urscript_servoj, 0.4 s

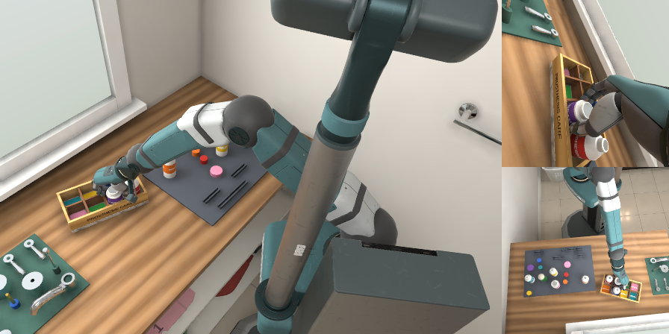R joints -71 52 86 3 -17, 273 635 67, 18 -1 -98, 10 99 1, 48, tips 15 15 125, 24 79 126, 6 77 125. Torso joints 656. Base. Camera -402 282 1013, 67 -3 -75, 8 -99 11
servoj([-1.2393, 0.9162, 1.5084, 0.0441, -0.2886])
rq_move(129)
set_thumb([0.015, 0.015, 0.125])
set_index([0.024, 0.079, 0.126])
set_middle([0.006, 0.077, 0.125])
set_torso([0.656])
set_base([0.000, 0.000, 0.0000])

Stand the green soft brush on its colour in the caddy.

servoj([-1.1991, 0.7866, 1.5706, 0.1127, -0.2688])
rq_move(128)
set_thumb([0.015, 0.015, 0.124])
set_index([0.024, 0.078, 0.126])
set_middle([0.006, 0.078, 0.125])
set_base([0.000, 0.000, 0.0003])
